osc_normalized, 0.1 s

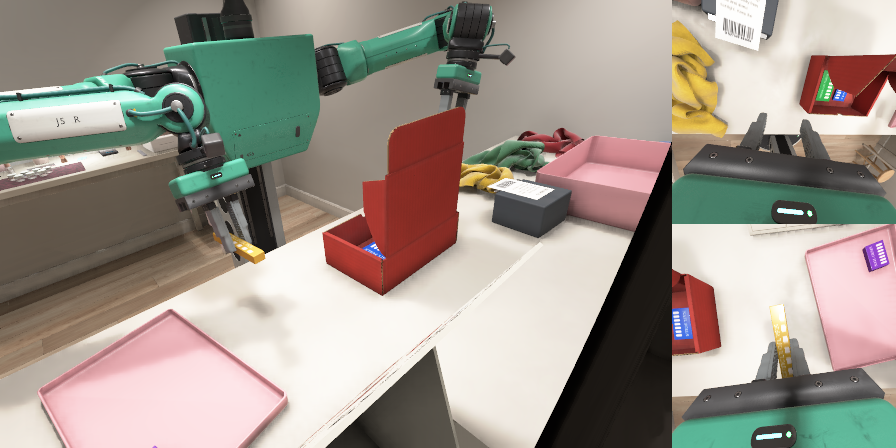R 462 -288 919, 34 2 -94, 9 -100 1, 19. L 499 247 995, 0 -25 -97, 0 -97 25, 50. Base. Camera 940 -463 1184, -69 55 -46, 66 75 -9

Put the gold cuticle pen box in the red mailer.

[0.009, 0.154, -0.001, 0.003, -0.004, -0.016, 1.00, 0.000, 0.002, -0.001, 0.000, 0.000, 0.000, 0.10, 0.000, 0.000, 0.000]
